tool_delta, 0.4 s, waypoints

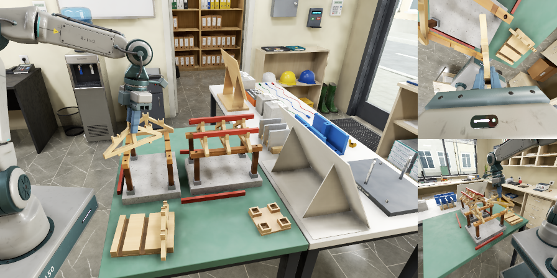R -232 360 710, -17 97 -17, 68 0 -73, 12. Base. Camera 637, 0 49 87, 100 0 0

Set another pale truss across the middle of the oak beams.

R565438464514501554488 B500500500
